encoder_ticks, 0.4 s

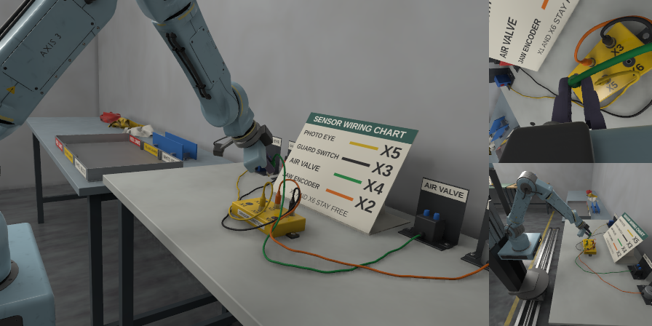R joints 23 32 28 111 70 -14 -30, 663 -16 149, 70 0 -72, -47 -75 -46, 12. Torso joints 522. Base. Camera 110 -685 351, 57 79 -23, 82 -57 7
2311,2410,2371,3310,2844,1885,1706,12,522,0,0,2048

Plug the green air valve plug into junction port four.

2200,2431,2324,3357,2736,1806,1507,0,523,0,0,2048
